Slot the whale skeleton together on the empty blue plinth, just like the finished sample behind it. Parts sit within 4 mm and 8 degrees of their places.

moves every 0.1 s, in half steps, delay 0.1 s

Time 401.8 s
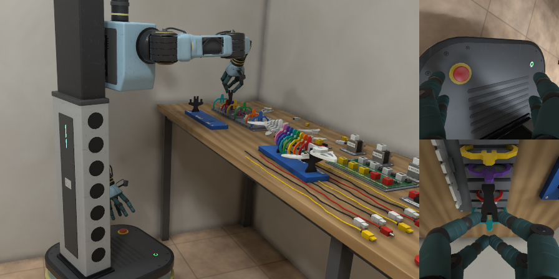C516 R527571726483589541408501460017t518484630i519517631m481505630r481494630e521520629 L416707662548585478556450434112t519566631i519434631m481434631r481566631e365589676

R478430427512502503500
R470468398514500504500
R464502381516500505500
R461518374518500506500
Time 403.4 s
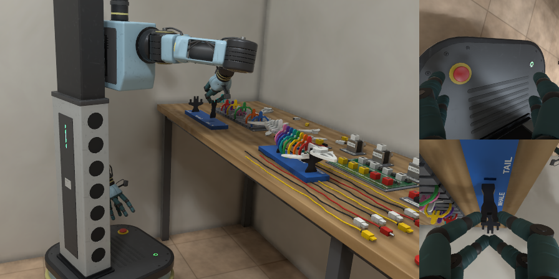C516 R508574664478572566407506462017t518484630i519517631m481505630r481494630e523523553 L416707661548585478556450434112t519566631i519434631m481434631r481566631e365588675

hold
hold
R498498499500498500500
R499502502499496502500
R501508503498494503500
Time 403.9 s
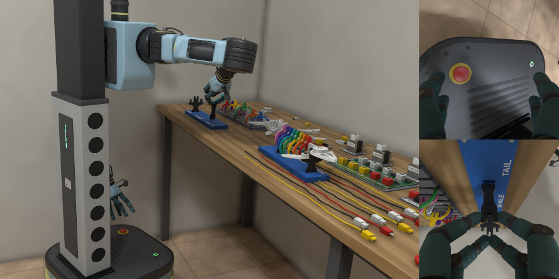C516 R508575664477572566408505462017t518484630i519517631m481505630r481494630e523523553 L416707661548585478556450434112t519566631i519434631m481434631r481566631e365588675

R501510503
R499510502
hold
R498504499
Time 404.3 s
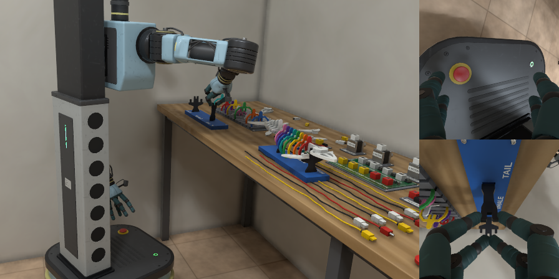C516 R508577664474572564409504460017t518484630i519517631m481505630r481494630e524524554 L416707661548585478556450434112t519566631i519434631m481434631r481566631e365588675

R498502499
R499502497
R499500497
R499500495
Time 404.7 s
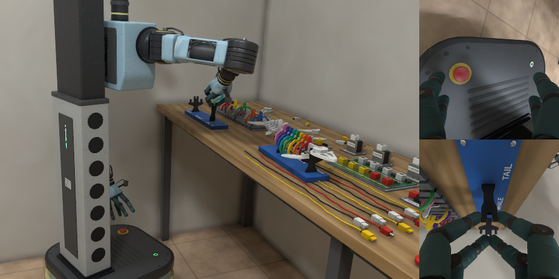C516 R508577664474572564409504460017t518484630i519517631m481505630r481494630e523524554 L416707661548585478556450434112t519566631i519434631m481434631r481566631e365588675

R497498498497500498500
R496498502492500498500
R495498509487500495500
R493498512487500495500
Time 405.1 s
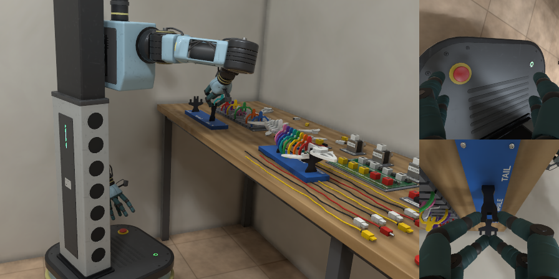C516 R508577664475575562409503460017t518484630i519517631m481505630r481494630e524523555 L416707661548585478556450434112t519566631i519434631m481434631r481566631e365588675

R491498511486500492500
R491498511488500493500
R491498511488500493500e513486533
R493500512487500495500
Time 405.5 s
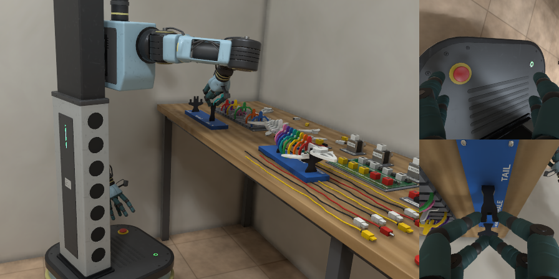C516 R507577666478580556409504459017t518484630i519517631m481505630r481494630e527522560 L416707661548585478556450434112t519566631i519434631m481434631r481566631e365588675

R493500512485500494500
R493502512484500495500
R495502513486500496500
R495502513485500498500
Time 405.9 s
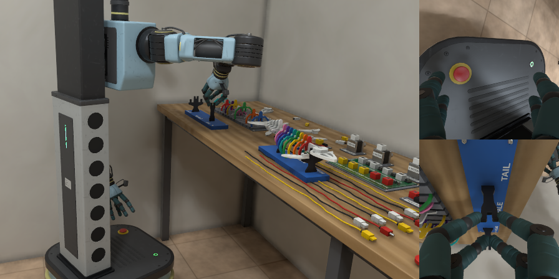C516 R506578668481585548409503459017t518484630i519517631m481505630r481494630e530520567 L416707661548585478556450434112t519566631i519434631m481434631r481566631e366588675

R496504514487500499500
R497504512487500499500
R500506512490500501500
R501506510492500502500
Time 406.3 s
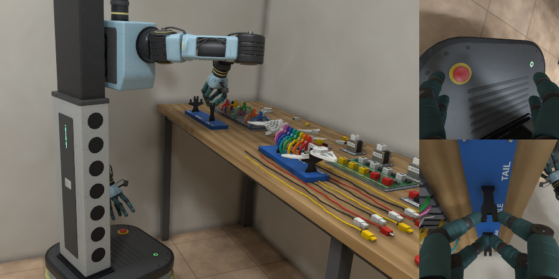C516 R506579670481589542409500459017t518484630i519517631m481505630r481494630e531519572 L416707661548585478556450434112t519566631i519434631m481434631r481566631e366588675

R500508507493500503500
R501506503
R498504499
R498502499
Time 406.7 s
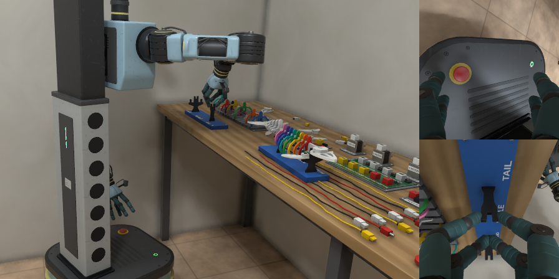C516 R507580671479590539409497459017t518484630i519517631m481505630r481494630e532519576 L416707661548585478556450434112t519566631i519434631m481434631r481566631e366588675

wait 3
Rt500509497i500485494m500487493r500513493
Rt500504499i500493498m500494497r500506497
Rt500499500i500501500m500501500r500499500
R498498499t500498500i500502500m500502500r500498500
Rt500496500i500504500m500504500r500496500
Rt500490500i500510500m500516500r500484500
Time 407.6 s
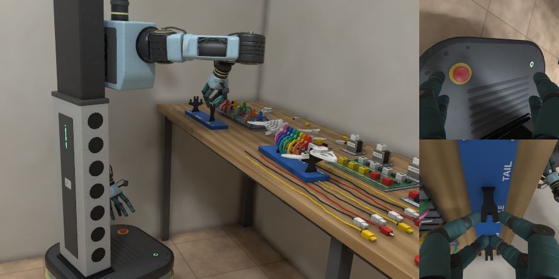C516 R507580671479590539409497459021t518482630i519519631m481507630r481492630e532519576 L416707661548585478556450434112t519566631i519434631m481434631r481566631e366588675

Rt500489501m500516501r500484501
Rt500495501i500504500m500514501r500486501
hold
R498494499t500502500i500498500m500504500
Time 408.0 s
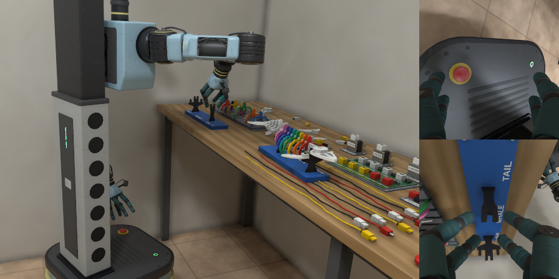C516 R507580671479590539409497459038t518473631i519527631m481522631r481478631e532519576 L416707661548585478556450434112t519566631i519434631m481434631r481566631e366588675

R498484499r500498500
R503466502497502498500
R512448503495506497500
R530442508490512494500
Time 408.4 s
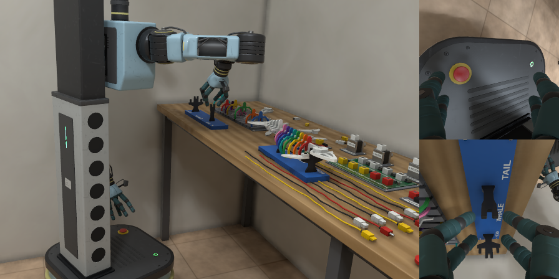C516 R507578671480590539409497459035t518475631i519525631m481525631r481475631e532519576 L416707661548585478556450434112t519566631i519434631m481434631r481566631e366588675

R553450513484520493500
R567464517478526489500e502468543
R573478518476528490500e502468548
R573486518476530490500
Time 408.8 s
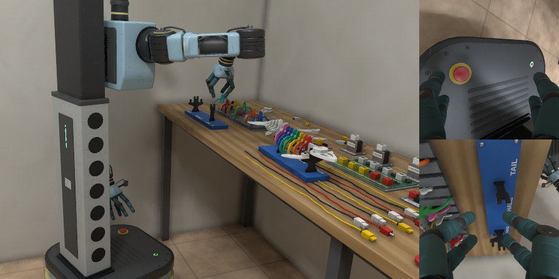C516 R516569673488594531404498471035t518475631i519525631m481525631r481475631e532513582 L416707661548585478556450434112t519566631i519434631m481434631r481566631e365588675

R573490518476528490500
R570490519477526491500
R565492516481522493500
R553494513487516495500
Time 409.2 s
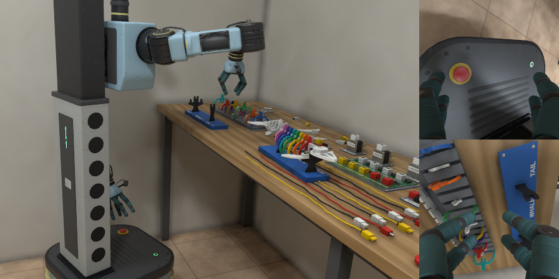C516 R528568676496598520401499485034t518475631i519525631m481525631r481475631e532510589 L416707661548585478556450434112t519566631i519434631m481434631r481566631e365588675

R539496509492510498500
R523496504497506498500
hold
hold
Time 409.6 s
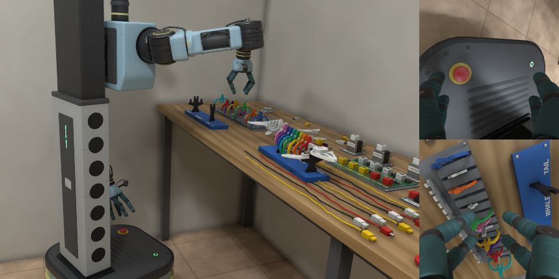C516 R536567678498599514400499493034t518475631i519525631m481525631r481475631e532509594 L416707661548585478556450434112t519566631i519434631m481434631r481566631e365588675

hold
hold
B500497505
B498487518
B496473536
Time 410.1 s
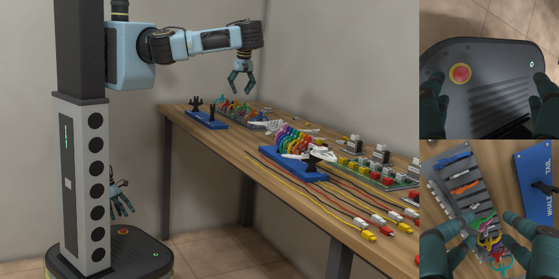C516 R536567678499599514400500492034t518475631i519525631m481525631r481475631e534509595 L416707661549585478557450434112t519566631i519434631m481434631r481566631e365588673

B494461552
B493453563
B493449568
B493449568
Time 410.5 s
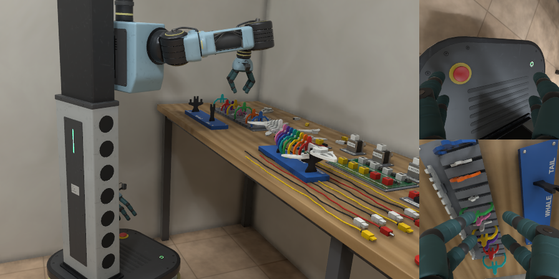C516 R536567682497599514402500480034t518475631i519525631m481525631r481475631e543509599 L419707650551585484565450442112t519566631i519434631m481434631r481566631e367588657

B494453563
B494462552
B496474536
B498487517
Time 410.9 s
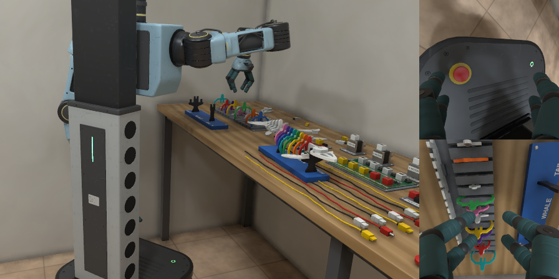C516 R535567688494599513408500461034t518475631i519525631m481525631r481475631e558509609 L426707634553585495575451456112t519566631i519434631m481434631r481566631e374588630

hold
hold
hold
hold
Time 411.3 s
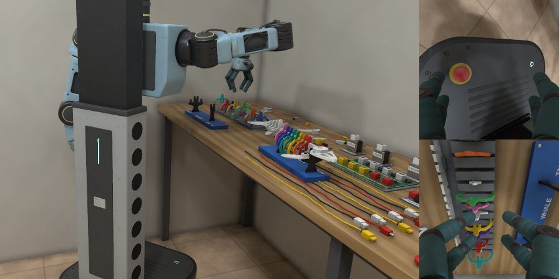C516 R534567690494599513408500460034t518475631i519525631m481525631r481475631e559509609 L427707633553585495575450457112t519566631i519434631m481434631r481566631e374588629

hold
hold
hold
R504504505
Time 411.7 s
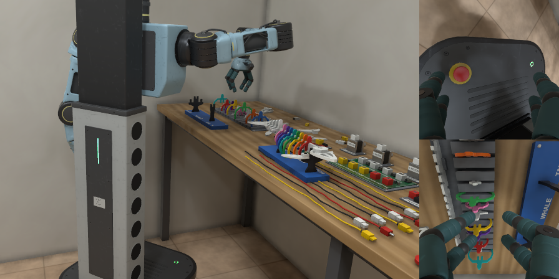C516 R535567689494599513408500460034t518475631i519525631m481525631r481475631e559509609 L427707633553585495575450457112t519566631i519434631m481434631r481566631e374588629

R513512513
R527524527
R541536541
R554548557
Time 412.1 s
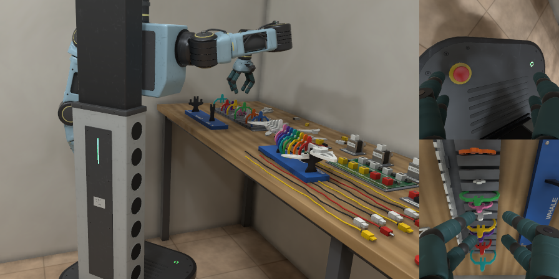C516 R539570693494599512408499460034t518475631i519525631m481525631r481475631e558511612 L427707633553585495575450457112t519566631i519434631m481434631r481566631e374588629

R563556565
R566562568
R564562566
R553560555
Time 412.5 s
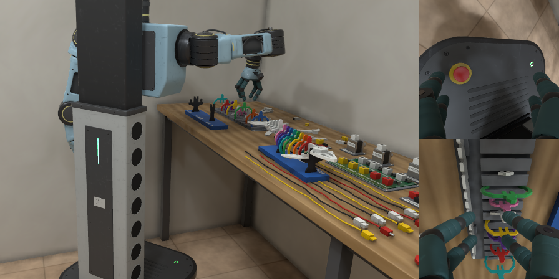C516 R550580705493599512409499460034t518475631i519525631m481525631r481475631e553517622 L427707633553585495575450457112t519566631i519434631m481434631r481566631e374588629

R540556540
R522546521
R510532510
R503518503
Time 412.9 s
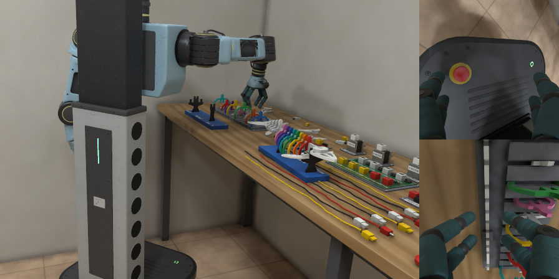C516 R555588710494599512409499460034t518475631i519525631m481525631r481475631e549522628 L427707633553585495575450457112t519566631i519434631m481434631r481566631e374588629

hold
hold
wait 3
R497498497
hold
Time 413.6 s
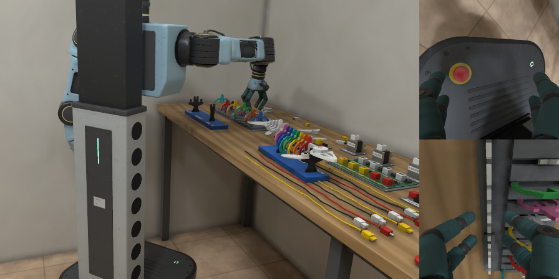C516 R555590710494599513408500460034t518475631i519525631m481525631r481475631e548523628 L427707633553585495575450457112t519566631i519434631m481434631r481566631e374588629

hold
hold
R500510497t500505500i500495500m500495500r500505500
R500522497500502500500
R499532496t500505500i500495500r500505500
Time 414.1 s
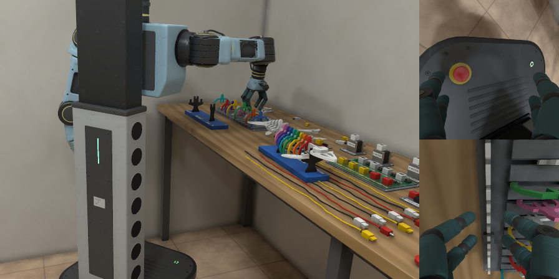C516 R555590710494599513408500460033t518475631i519525631m481525631r481475631e548523628 L427707633553585495575450457112t519566631i519434631m481434631r481566631e374588629

R500532497t500505500i500495500m500495500r500505500
R500522497t500505500i500495500m500495500r500505500
Rt500505500i500495500m500495500r500505500
Rt500505500i500495500m500495500r500505500
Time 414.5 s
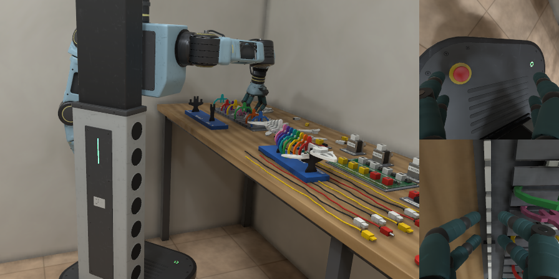C516 R555596710494599513408500461019t518483631i519518631m481518631r481482631e548526628 L427707633553585495575450457112t519566631i519434631m481434631r481566631e374588629

Rt500505500i500495500m500495500r500505500
Rt500505500i500495500m500495500r500505500
Rt500505500i500495500m500495500r500505500
Rt500505500i500495500m500495500r500505500
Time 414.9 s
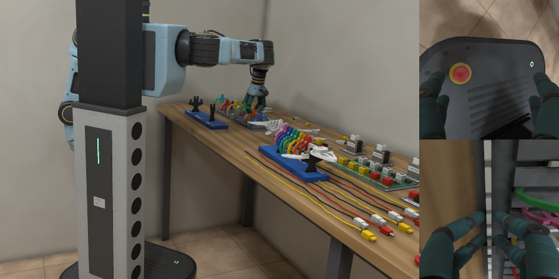C516 R555596710494599513408500461008t518489631i519512631m481512631r481488631e548526628 L427707633553585495575450457112t519566631i519434631m481434631r481566631e374588629

Rt500505500i500495500m500495500r500505500
Rt500500499i500499500m500499500r500505500
Rt500504498i500495498m500495498r500504498
Rt500509496i500487494m500487494r500512494
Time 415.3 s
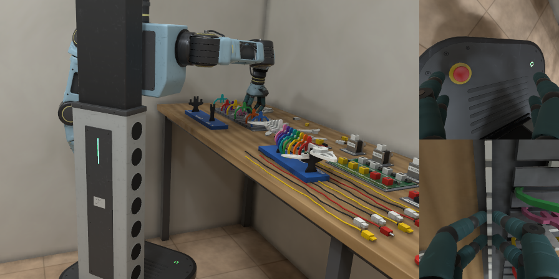C516 R555596710494599513408500460004t518491632i519510632m481511632r481491632e548526628 L427707633553585495575450457112t519566631i519434631m481434631r481566631e374588629

Rt500514494i500480490m500480490r500518490
Rt500514493i500479488m500479488r500520489
R497496497i500479489m500479489
R499486498
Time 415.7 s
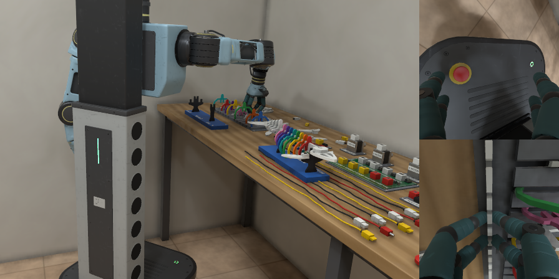C516 R555596710494599513408500460000t518492631i519509631m481509631r481492631e548526628 L427707633553585495575450457112t519566631i519434631m481434631r481566631e374588629

R497472497i500480489
R495444497
R486420493
R469402484
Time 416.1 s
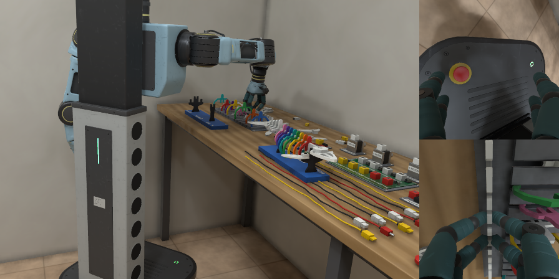C516 R555591710494599513408500460000t518493630i519509631m481509631r481492631e549522627 L427707633553585495575450457112t519566631i519434631m481434631r481566631e374588629

R445398470
R419412458
R400434447e522454461
R387458440e518462465
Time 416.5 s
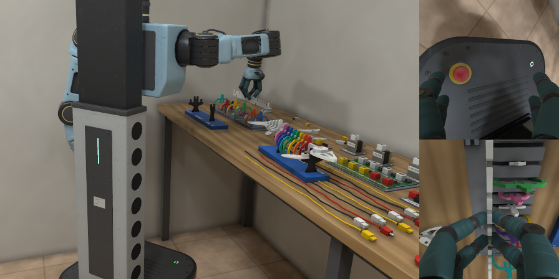C516 R545575705495599513408501461000t518493630i519509631m481509631r481492631e554514620 L427707633553585495575450457112t519566631i519434631m481434631r481566631e374588629

R381474437
R377484435
R377488435
R378490437
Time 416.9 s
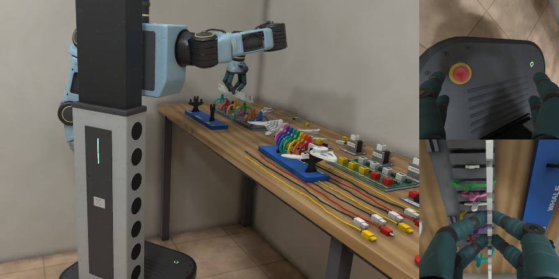C516 R525570695495599513408501461000t518493630i519509631m481509631r481492631e556509616 L427707633553585495575450457112t519566631i519434631m481434631r481566631e374588629

R382492439
R396498446
R415506456
R445516470
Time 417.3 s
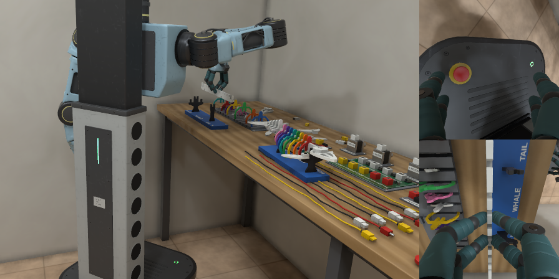C516 R506569685495599513408501461000t518493630i519509631m481509631r481492631e554507617 L427707633553585495575450457112t519566631i519434631m481434631r481566631e374588629

R472520484
R489516493
R497508497
R499502498
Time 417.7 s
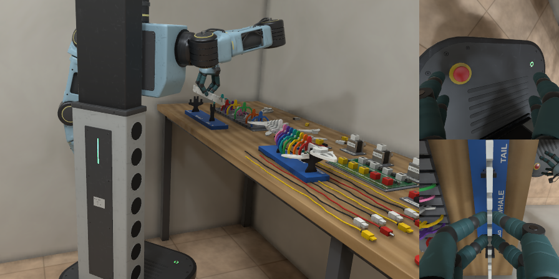C516 R501572682494599513408500461000t518493630i519509631m481509631r481492631e554508618 L427707633553585495575450457112t519566631i519434631m481434631r481566631e374588629

hold
hold
R500502500
R500506500500498503500
R500510500
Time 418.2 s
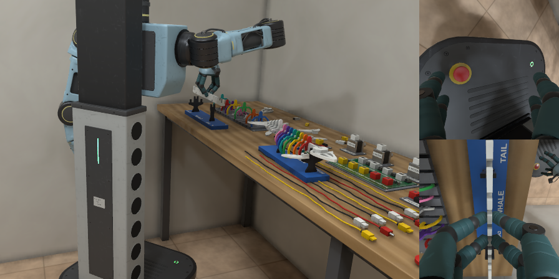C516 R501573683494599513408499460000t518493630i519509631m481509631r481492631e554508618 L427707633553585495575450457112t519566631i519434631m481434631r481566631e374588629

R500510500t500512494
R500510497
R500510497
R500512497
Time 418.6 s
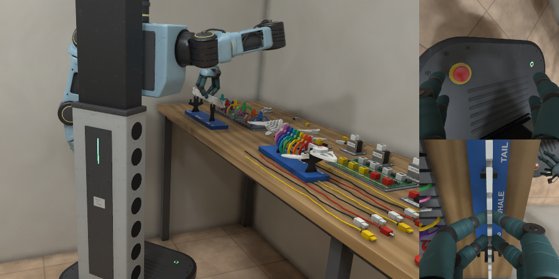C516 R501574683493599512409498460000t518492631i519509631m481509631r481492631e554509618 L427707633553585495575450457112t519566631i519434631m481434631r481566631e374588629

R499512498
R499512498
R499510498
R499510498
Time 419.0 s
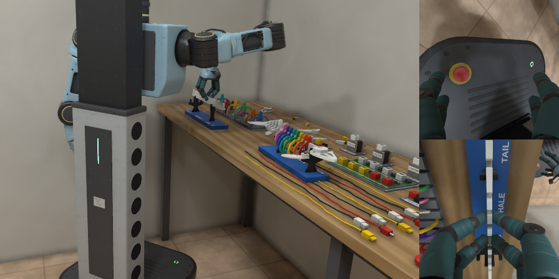C516 R501577683493599512408499460000t518492631i519509631m481509631r481492631e554510618 L427707633553585495575450457112t519566631i519434631m481434631r481566631e374588629

R499512498
R499512498
R499512498
R499510498
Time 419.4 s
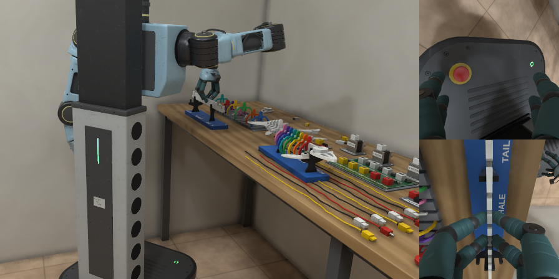C516 R501579683493599512408498460000t518492631i519509631m481509631r481492631e554511619 L427707633553585495575450457112t519566631i519434631m481434631r481566631e374588629

hold
hold
hold
Rt500510496i500483492m500483492r500516492
Rt500504498i500493497m500493497r500506497
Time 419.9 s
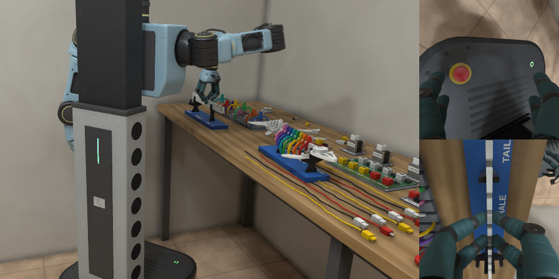C516 R501580683493599512408499460000t518492630i519509631m481509631r481492631e554512619 L427707633553585495575450457112t519566631i519434631m481434631r481566631e374588629

Rt500499500i500501500m500501500r500499500
Rt500497500i500503500m500503500r500497500
Rt500495500i500505500m500505500r500495500
Rt500484500i500516500m500516500r500484500
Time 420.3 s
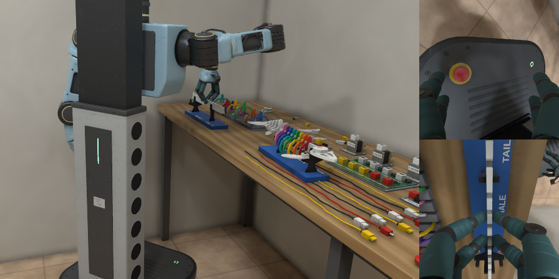C516 R501580683493599512408499460006t518489631i519512631m481512631r481489631e554512619 L427707633553585495575450457112t519566631i519434631m481434631r481566631e374588629

Rt500484500r500484500
Rt500489500i500511500m500511500r500488500
hold
hold
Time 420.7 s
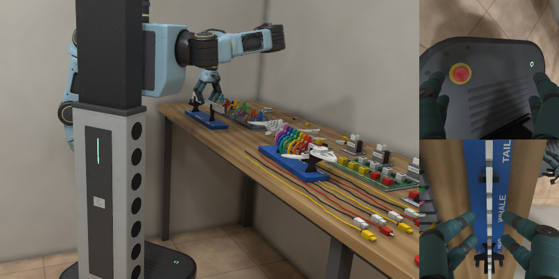C516 R501580683493599512408499460034t518475631i519525631m481525631r481475631e554512619 L427707633553585495575450457112t519566631i519434631m481434631r481566631e374588629

R502496499
R500488497e497488500
R502474499
R515456493503500500500
R536442484508500504500
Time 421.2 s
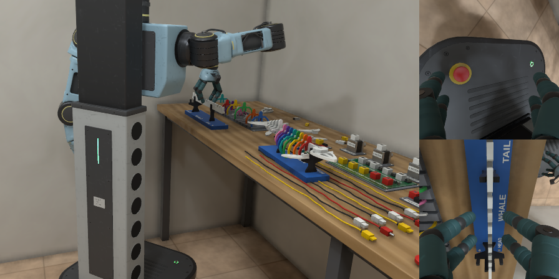C516 R502578683493599513408499460035t518475631i519526631m481525631r481474631e554509618 L427707633553585495575450457112t519566631i519434631m481434631r481566631e374588629

R571452470515500506500
R601472456522500511500
R622492450527500511500
R629502446531500513500
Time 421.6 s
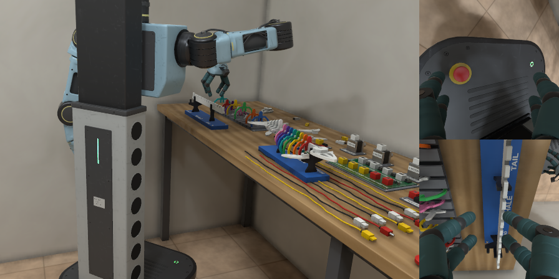C516 R514570678489597522409499460035t518475631i519526631m481526631r481474631e563511598 L427707633553585495575450457112t519566631i519434631m481434631r481566631e374588629

R629506443531500513500
R628506444531502513500
R626508446530502512500
R623510448529502510500
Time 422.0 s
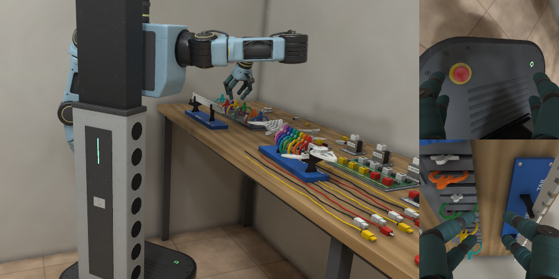C516 R536571669481590540409499459035t518475631i519526631m481526631r481474631e565520570 L427707633553585495575450457112t519566631i519434631m481434631r481566631e374588629

R607518454522500508500
R585524464517500504500
R552528478510500502500
R524526491
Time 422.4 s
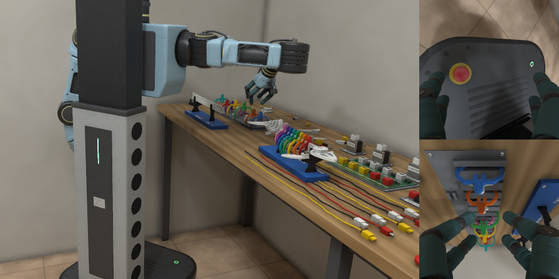C516 R554574662477582552409499459035t518475631i519526631m481526631r481474631e561523557 L427707633553585496575450457112t519566631i519434631m481434631r481566631e374588629

R505518496
hold
R497502500
hold
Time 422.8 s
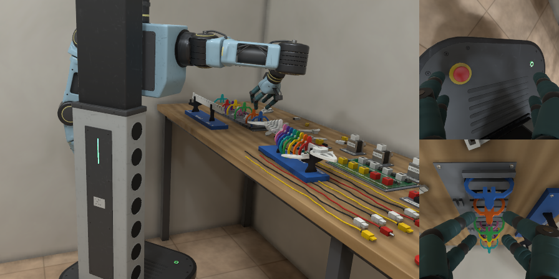C516 R556577661476582552409500460035t518475631i519526631m481526631r481474631e561523557 L427707633553585495575450457112t519566631i519434631m481434631r481566631e374588629

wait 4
R496498501
hold
hold
hold
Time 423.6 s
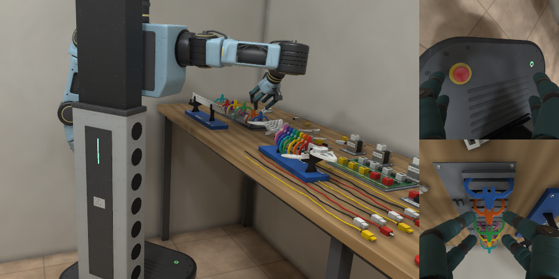C516 R556577661477582552408500460035t518475631i519526631m481526631r481474631e561523557 L427707633553585495575450457112t519566631i519434631m481434631r481566631e374588629

R497510500t500504500i500495500m500495500r500505500
R497520500t500512500i500488500m500488500r500512500
R497530500i500488500m500488500r500512500
R497530500500502500500t500509500
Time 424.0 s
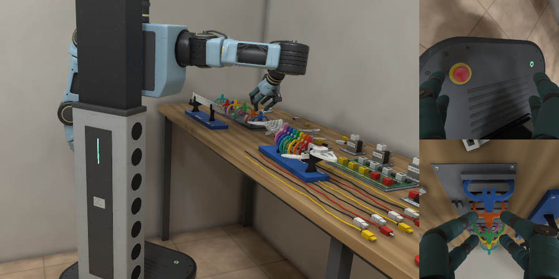C516 R556579661477582552409500460022t518481631i519520631m481520631r481480631e561523557 L427707633553585495575450457112t519566631i519434631m481434631r481566631e374588629

R499522498t500503499i500493498m500493498r500506498
Rt500503500i500496500m500496500r500504500
Rt500502499i500495498m500496498r500504498
R497500500t500504499i500494498m500495498r500505498
